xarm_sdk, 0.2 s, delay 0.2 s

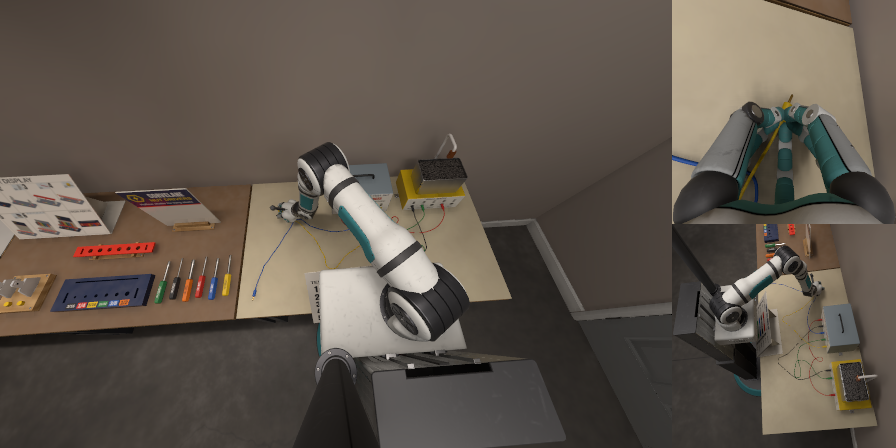R 584 410 821, 40 57 -72, 65 -73 -22, 7, tips 0 -11 145, 9 -3 146, 7 9 145, -6 11 146, -12 -6 146. Base. Camera 6 185 1792, 45 -3 -89, -7 -100 0
arm.set_servo_cartesian([584.2, 409.7, 821.2, -163.2, -41.3, 30.2])
arm.set_gripper_position(38)
arm.move_thumb(0.0, -10.6, 145.5)
arm.move_index(9.5, -2.9, 145.7)
arm.move_middle(6.5, 9.1, 145.3)
arm.move_ring(-5.8, 11.2, 146.2)
arm.move_little(-11.9, -6.0, 146.1)
base.move(0.0, 0.0, 0.0)

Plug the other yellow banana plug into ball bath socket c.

arm.set_servo_cartesian([584.8, 409.5, 831.9, -163.2, -41.3, 30.2])
arm.set_gripper_position(0)
arm.move_thumb(0.0, -7.2, 143.7)
arm.move_index(3.6, -1.1, 142.8)
arm.move_middle(3.4, 5.2, 142.7)
arm.move_ring(-3.0, 3.5, 142.2)
arm.move_little(-5.4, -2.0, 142.4)
